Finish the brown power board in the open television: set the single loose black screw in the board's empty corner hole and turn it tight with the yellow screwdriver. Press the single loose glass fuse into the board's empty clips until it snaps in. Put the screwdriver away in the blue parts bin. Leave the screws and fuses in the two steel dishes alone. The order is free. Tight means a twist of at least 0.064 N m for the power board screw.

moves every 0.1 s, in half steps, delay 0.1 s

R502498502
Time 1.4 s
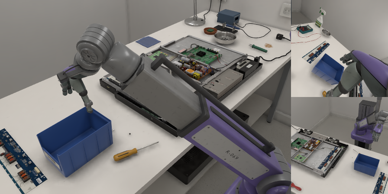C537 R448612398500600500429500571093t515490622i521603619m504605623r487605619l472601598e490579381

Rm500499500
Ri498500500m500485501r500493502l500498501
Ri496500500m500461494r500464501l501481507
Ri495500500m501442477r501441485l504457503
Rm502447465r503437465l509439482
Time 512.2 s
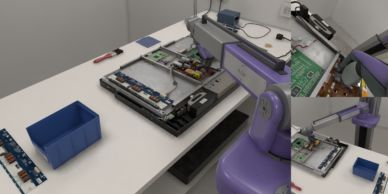C537 R575681560490599509570514430000t515539622i517558621m506535585r491531576l482531568e563624547

Rt500504500i499505501l500501502
Rt500505500i500499500
Rt500505500i499500500
Rt500500499i500499500
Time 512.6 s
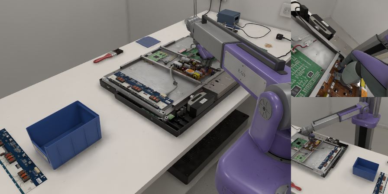C537 R575681560490599509570514430000t515540623i516564623m506537586r491531578l482532570e563624547

Ri500497499
Ri501495499
Ri500498500
Rt499499500i499503501
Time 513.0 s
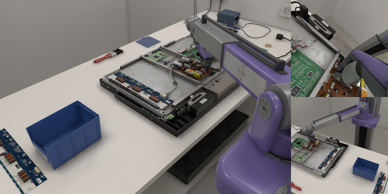C537 R575681560490599509570514430000t516540622i516561622m506536586r491531578l482532570e563624547

hold
Ri500499500
Ri501496499
Ri501495499
hold
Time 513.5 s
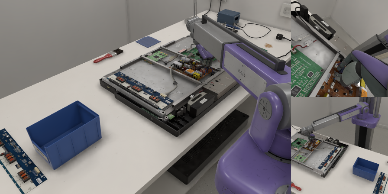C537 R575681560490599509570514430000t515539622i516560622m506536586r491531578l482532570e563624547

Rt500499500i499504501
hold
hold
Ri500498500
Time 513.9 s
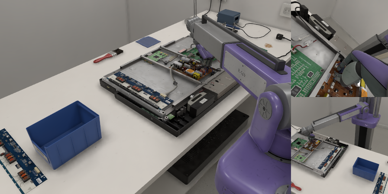C537 R575681560490599509570514430000t515538622i516563622m506536587r491531578l482532570e563624547

Ri501496499
Ri501495499
hold
Ri499504501
hold
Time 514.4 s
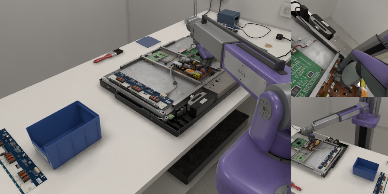C537 R575681560490599509570514430000t515538622i516559622m506536587r491531578l482532570e563624547

Ri499504501
Ri501498500
Ri501496499
Ri501495499
hold
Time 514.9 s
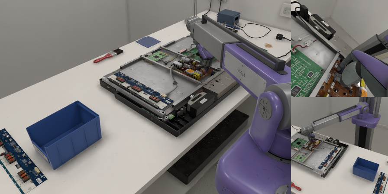C537 R575681560490599509570514430000t515538622i517558621m506536587r491531578l482532570e563624547

Ri499504501
hold
Ri500501500
Ri500499500r500500499
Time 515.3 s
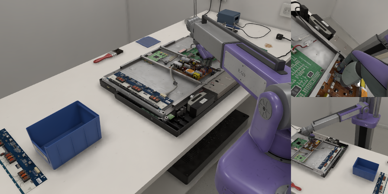C537 R575681560490599509570514430000t515538622i516560622m506536587r492531578l482532570e563624547

Ri500499500m500500499r500500498l501500500
Rt500499500i500502500m500500501r500500499l500500501
Ri500499500
Ri500498500m500500501
Rt500499500
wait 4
Ri500499500
Rt500501500i500498500m500500498r500500499l501500499
Rm500499498r500499498
Rm500499498
Rt500501500i500499500m500499498l501500499
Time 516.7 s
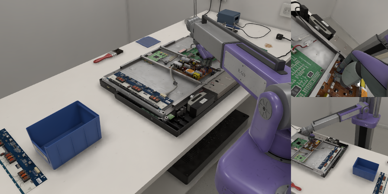C537 R575681560490599509570514430000t515538622i517557621m506537586r492531578l482533570e563624547

Rm500501501r500500501l500501501
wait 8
R500500498500500498500
hold
R502500500498500498500
hold
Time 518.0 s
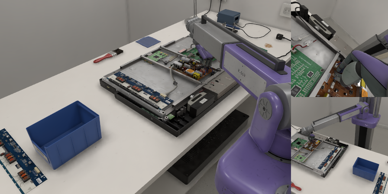C537 R575681560491599509570513430000t515538622i517557621m506537586r492531578l482533570e562625547

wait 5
R500498498
hold
R499500496
hold
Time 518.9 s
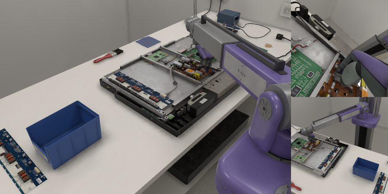C537 R575681559491599508570512430000t515538622i517557621m506537586r492531578l482533570e562625547

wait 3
Ri500501500
hold
hold
Ri500499500
hold
hold
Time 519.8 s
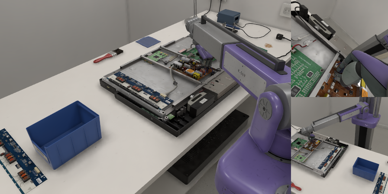C537 R575681559491599508570512430000t515538622i517557621m506537586r492531578l482533570e562625547

Ri500501500
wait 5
R500496500
hold
hold
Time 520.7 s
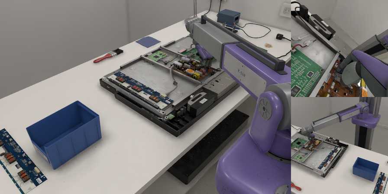C537 R575681559491599508570512430000t515538622i517557621m506537586r492531578l482533570e562625548

R502498498
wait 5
Rt500503500i501497499
Rt500504500i501496499
Rt500504500
Rt500499500i499500500
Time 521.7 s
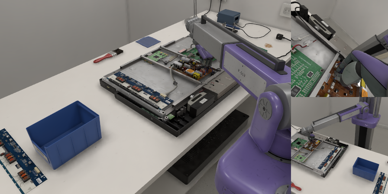C537 R575681559491599508570512430000t515540622i517554621m506537587r492531578l482533570e562625547

Ri500499500
Ri500498500
Rt500503499i500501500m500499500r500500499l501500500
Rt500504499i500501500m500499499r500500498
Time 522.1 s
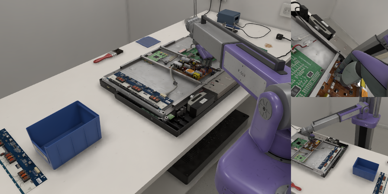C537 R575681559491599508570512430000t515538622i517554620m506537586r492531578l482533570e562625547

Rm500499498l501499499
Rr500500498
hold
hold
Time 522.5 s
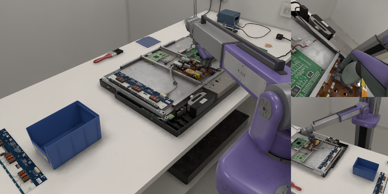C537 R575681559491599508570512430000t515540622i517555620m506536585r492531577l482532569e562625547

R502500498502500502500
R502500498503500503500
R502498498505500505500
R502498498505500505500
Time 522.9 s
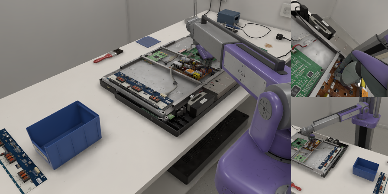C537 R575681559489599510570514430000t515540622i517555620m506536585r492531576l482532569e563624546

R502500498505500505500i500499500
R502500498505500505500
hold
hold
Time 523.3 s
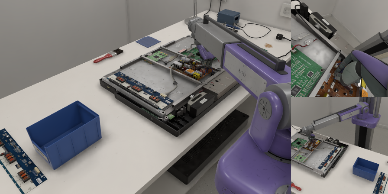C537 R575681559486598513569520431000t515540622i517555621m506536585r492531576l482532569e565623545

hold
hold
hold
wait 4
R499498496
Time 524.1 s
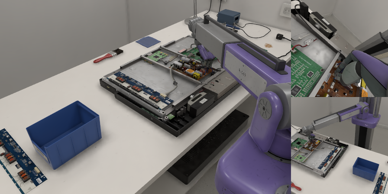C537 R575681559486598513569520431000t515540622i517554621m506536585r492531576l482532569e565623545

hold
hold
hold
hold
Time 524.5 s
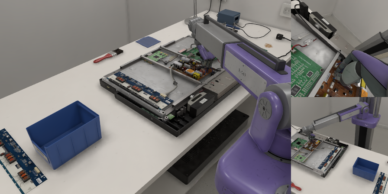C537 R575681559486598513569520431000t516540622i517554621m506536585r492531576l482532569e565623544

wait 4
R502498500
hold
hold
hold
R500496498
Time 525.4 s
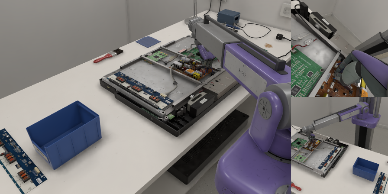C537 R575681559486598513569520431000t515540622i517554621m506536585r492531576l482532569e565623544

hold
hold
R502496500
hold
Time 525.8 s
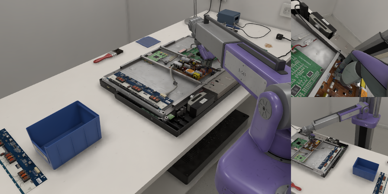C537 R575681559486598513569520431000t515540622i517554621m506536585r492531576l482532569e565623544

hold
R500496498
hold
hold
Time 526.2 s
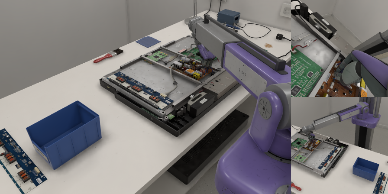C537 R575680559486598513569520431000t515540622i517554621m506536585r492531576l482532569e565623544

hold
hold
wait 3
R500486498
R500472498
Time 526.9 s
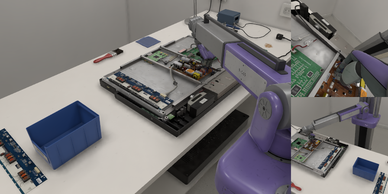C537 R575680559486598513569520431000t515540622i517554621m506536585r492531576l482532569e565622544

R500458498
R502450500502500502500
R502454500
R500464500
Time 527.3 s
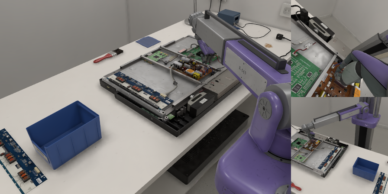C537 R575670559485598514569521431000t515540622i517554621m506536585r492531576l482532569e565614544

R500482498
R500492498
hold
hold
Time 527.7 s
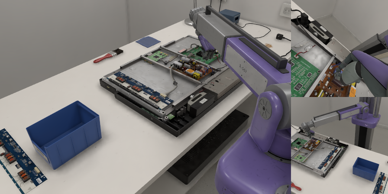C537 R575668559485598514569521431000t515540622i517554621m506536585r492531576l482532569e565612544

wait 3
Rt500501500i500503501
Rt499490503i498515503
Rt499477504i498527503m500500501
Rt499462502i499537499m500500502r500500501l500501501
Rt501463499i500534496l500501502
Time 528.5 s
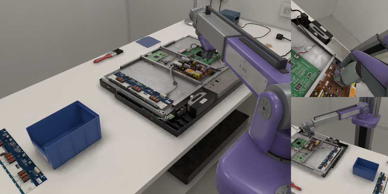C537 R575668559485598514569521431013t515527625i515573623m506536585r492531576l482532569e565612544

Rt501472497
Rt500484497i500512497
Rt500491497i500505498
Rt500495499
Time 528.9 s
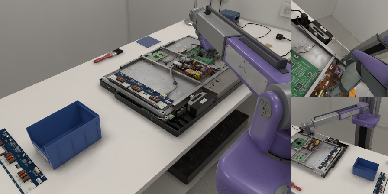C537 R575668559485598514569521431062t515492623i516602619m506536586r492531578l482532570e565612544

R502498500502492500500t500501499i500496501
R502498500502478498500t500506500i500492502
R502498500500466498500t500510500i500490503
R500500500500462498500t500511500
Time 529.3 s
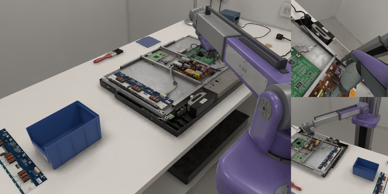C537 R575668560484598513576520439057t515494622i516597620m506536586r492531578l482532570e564612542

R502500500500462498500t500510497i500494500
R502498500500462498500t500512490i500492493
R500498500500462498500t500510487i500490487
R500498498500462498500t500509488i501489484
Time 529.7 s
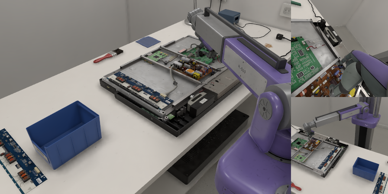C537 R576668560483598507591519463038t516509617i515587619m506536586r492531578l482532570e562612538

R500498498500462498500i501491489
R500498498502462498500t501506496i501496495
R502498500502462498500t501505497i500497498
R502498500502464498500t500504499i500498499m500500499r500500499l501500499
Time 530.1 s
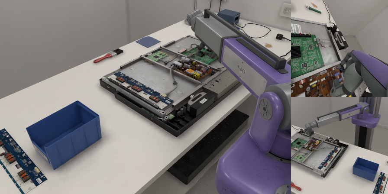C537 R575668560483599502598517494024t516518606i517578605m506536586r492531578l482532570e561613532

R500498500502464498500t500501500i500499500m500500501r499500500l500500501
R500498500500462498500t500501500
R502498500500462498500
R502498500502462498500
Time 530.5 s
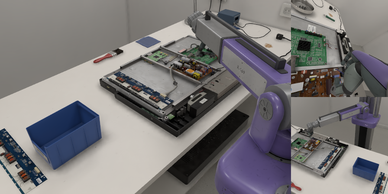C537 R576668560485599497596516521022t516520606i517577605m506536587r491531578l481532571e562613527

R500498498502462498500
R500498498502464498500
R500498500502464500500
R500498500502462500500
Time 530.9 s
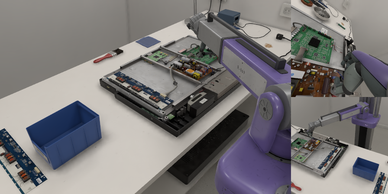C537 R576668560488599494587514547021t516520606i517577605m506536587r491531578l481532571e564613522

R500498498502462498500
R500498498502462498500
R500498498502462500500
R502498500502464500500
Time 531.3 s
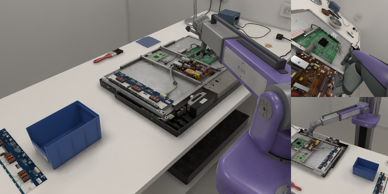C537 R575668560491599491573513567021t516520606i517577605m506536587r491531578l481532571e567613517

R502498500504462499500
R500498500504462499500
R500498498502462500500
R500498498502464500500
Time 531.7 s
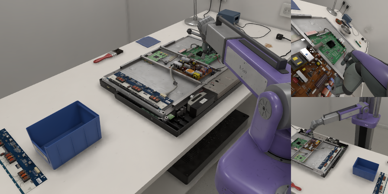C537 R576668560494599491551511585021t516520606i517577605m506536587r491531578l481532571e572613514

R502498498502462500500
R502498498502462500500
R500498500502464500500
R500498500502464500500
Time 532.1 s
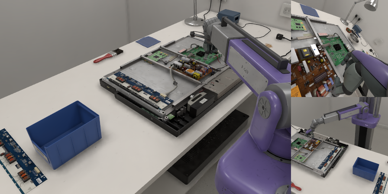C537 R576668560498600491526510596021t516520606i517577605m506536587r491531578l481532571e577614512

R500498500502462500500
R500500498502462500500
R500498498502462502500
R502498498502462502500
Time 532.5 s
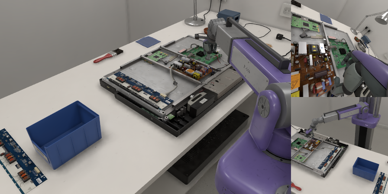C537 R576668560501600492498508600021t516520606i517577605m506536587r491531578l481532571e582614511

R502498498502462502500
R500498498502462502500
R500498500502472500500
R500498500502486500500
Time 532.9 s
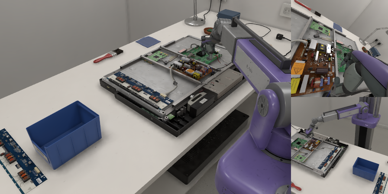C537 R576668560502600494471506595021t516520606i517577605m506536587r491531578l481532571e587614513

hold
hold
hold
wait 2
R503506493500496500500
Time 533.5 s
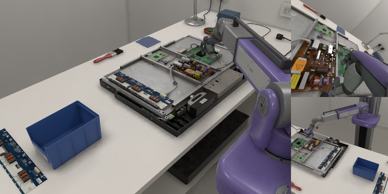C537 R576668560502600495468506594021t516520606i517577605m506536587r491531578l481532571e588614513

R503516487500492500500
R504524483500488502500
R506532478503486503500
R508536480502486502500
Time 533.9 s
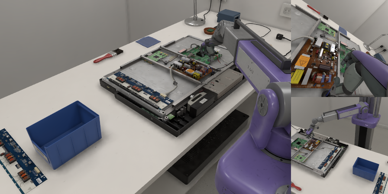C537 R576672558502600495461505592021t516520606i517577605m506536587r491531578l481532571e590619510

R507536484502488502500
R502532489
R501522496
R500510498
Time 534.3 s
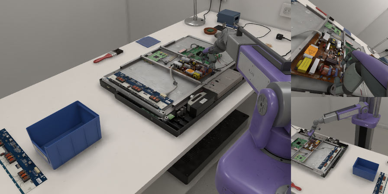C537 R577680555501600497455504589021t516520606i517577605m506536587r491531578l481532571e592625509

hold
hold
hold
R500500500
